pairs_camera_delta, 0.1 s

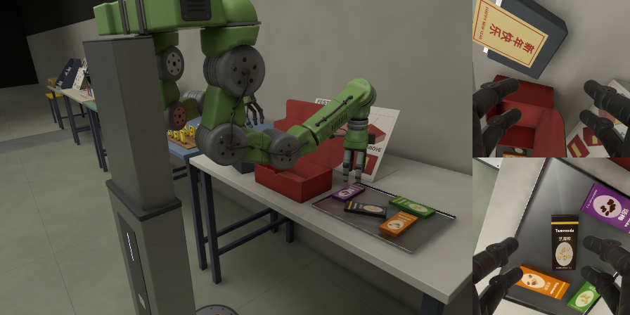R 375 49 1052, 6 93 36, 44 -35 82, 66, tips 18 -41 147, 18 40 147, -18 40 147, -18 -40 147. L 76 -151 1494, 31 94 15, 62 -32 72, 66, tips 18 41 146, 18 -41 147, -18 -41 147, -18 41 147. Base. Camera 598, -7 -93 -36

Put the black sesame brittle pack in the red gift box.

R: position x=+4 y=+5 z=+4 grip=+1 thumb thumb_x=+0 thumb_y=+0 thumb_z=+0 index index_x=+0 index_y=+0 index_z=+0 middle middle_x=+0 middle_y=+0 middle_z=+0 ring ring_x=+0 ring_y=+0 ring_z=+0 | L: position x=+0 y=+0 z=+0 grip=+1 index index_x=+0 index_y=+0 index_z=+0 middle middle_x=+0 middle_y=+0 middle_z=+0 ring ring_x=+0 ring_y=+0 ring_z=+0 | base forward=+0 left=+0 turn_left=+0.0
